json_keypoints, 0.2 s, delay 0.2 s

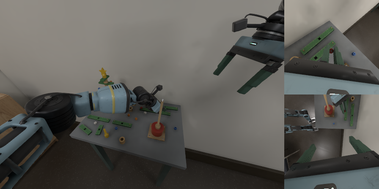R 492 -296 1139, 0 26 -97, 100 0 0, 110. L 613 -132 871, 26 -65 -71, -92 -38 1, 14. Base. Head 0 38. Camera 209 0 1298, 79 0 -62, 0 -100 0
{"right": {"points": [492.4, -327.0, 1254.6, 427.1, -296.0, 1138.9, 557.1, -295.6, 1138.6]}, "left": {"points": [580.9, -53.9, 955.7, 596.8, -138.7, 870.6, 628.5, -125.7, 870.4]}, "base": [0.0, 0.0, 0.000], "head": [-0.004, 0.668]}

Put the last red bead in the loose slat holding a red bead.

{"right": {"points": [492.4, -327.3, 1254.6, 427.1, -296.1, 1138.9, 557.1, -295.7, 1138.7]}, "left": {"points": [593.7, -100.3, 935.6, 616.1, -182.5, 850.6, 634.9, -174.8, 850.5]}}
